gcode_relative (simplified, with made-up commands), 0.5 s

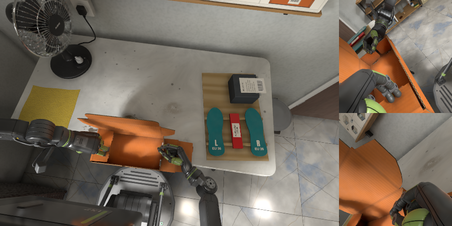R 272 -142 54, -1 99 -10, 100 1 -1, 0, tips 17 58 118, 20 65 125, 6 45 64, -10 43 56, -22 42 51. L 244 109 72, -1 0 -100, -2 100 0, 41, tips 15 -18 124, 24 -75 125, 6 -74 125, -10 -40 66, -21 -39 60. Base. Camera 173 -187 809, 35 4 -94, 14 -99 1

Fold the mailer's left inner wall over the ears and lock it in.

T1 G91 G1 X-0.2 Y-0.3 Z0.0
T2 G91 G1 X0.1 Y9.5 Z-30.2 A0.0 B0.0 C0.0 S43.5
T2 M100 (middle) 0.4 -1.3 0.4
